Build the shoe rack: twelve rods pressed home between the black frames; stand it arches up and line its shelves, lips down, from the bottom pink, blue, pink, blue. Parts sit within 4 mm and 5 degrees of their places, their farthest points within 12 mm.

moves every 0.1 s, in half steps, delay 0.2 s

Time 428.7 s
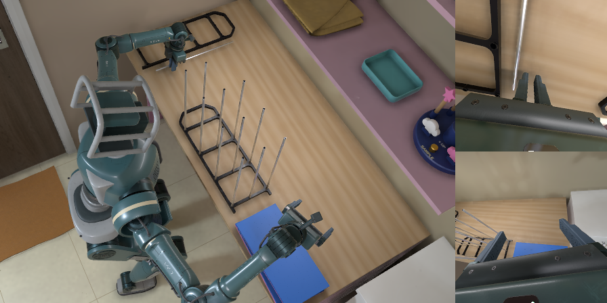C560 R584822382559557557570500429110e502840323 L467926595485598492548500412013e407868569

L496502507
L489504518
L482506531
L479510536
L483516527
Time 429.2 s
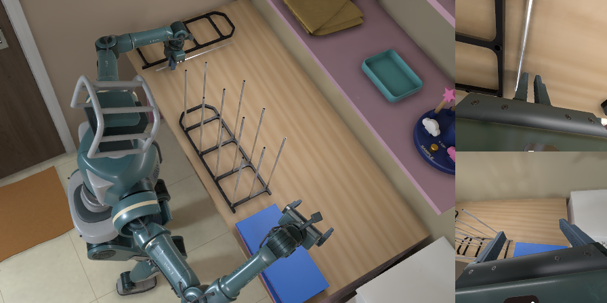C560 R584822382559557557570500429110e502840323 L466927597485598491548500412013e407868569

L490520514
L497520503
L500518500
hold
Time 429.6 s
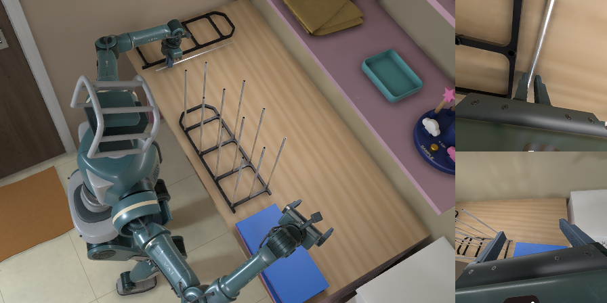C560 R584822382559557557570500429110e502840323 L463931602485598491548500412013e407869568

hold
hold
L500504500500500500487
hold
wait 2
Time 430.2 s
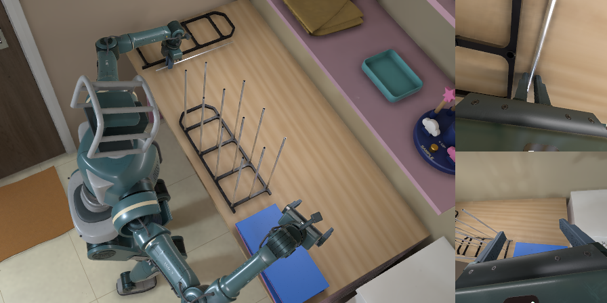C560 R584822381559557557570500429110e502840323 L463932602485599492548500412009e407869568

L500500498
L500494500
L505478497499502498500
L517460492498504493500
L538454481496512484500
